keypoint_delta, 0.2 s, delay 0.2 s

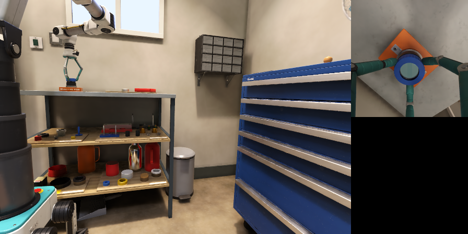R -738 -86 1268, 0 100 0, -83 0 -55, 54, tips 0 -33 198, 29 17 199, -28 17 199. Base. Camera 849, 0 13 99, 100 -3 0

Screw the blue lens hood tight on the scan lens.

R501500501491501433507500565t500521495i475485493m523483492 B500500500
